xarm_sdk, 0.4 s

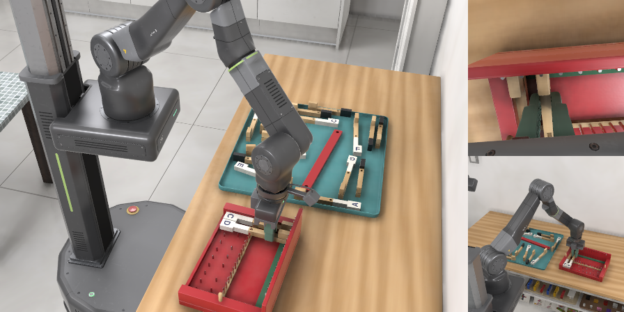R 514 -341 42, 0 0 -100, -14 -99 0, 12. Base. Camera 610 -1197 965, -16 76 -63, 98 20 -1
arm.set_servo_cartesian([514.5, -340.8, 42.0, -179.9, 0.0, -8.1])
arm.set_gripper_position(91)
base.move(0.0, 0.0, 0.0)

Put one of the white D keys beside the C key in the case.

arm.set_servo_cartesian([514.1, -341.0, 41.8, -179.9, 0.0, -8.1])
arm.set_gripper_position(207)
base.move(0.0, -0.2, 0.0)
